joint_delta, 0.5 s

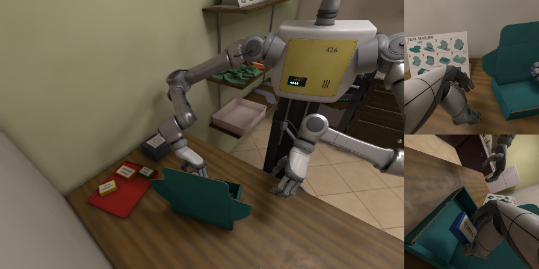R joints 18 66 -26 114 87 -53 -69, 572 -338 983, 42 1 -91, -2 100 -1, 47, tips 13 18 134, 25 81 135, 7 82 135, -11 77 131. L joints 48 30 -81 129 6 -92 124, 493 -55 1020, 11 -46 -88, -97 -23 0, 58, tips 13 -14 134, 25 -88 135, 7 -88 135, -11 -88 131. Torso joints 859. Base. Camera 964 -83 1599, -69 -35 -63, -40 91 -7

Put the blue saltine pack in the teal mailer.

R552418426550363486623485t499512499i499493499m500497500r500499500 L500499499501499498500499t500500500i500500500r500500500 B500500500
